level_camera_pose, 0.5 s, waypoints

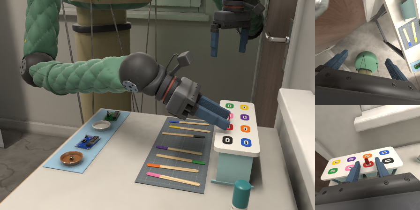R 146 279 585, 88 42 -22, -23 -1 -97, 44. L 227 210 937, 0 100 0, -86 0 -52, 110. Camera 382, 1 39 92, 100 -1 0
R537570396588542478477499403044 L557553484500600500414500448110

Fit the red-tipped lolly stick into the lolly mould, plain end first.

R532566397588542478477499403044
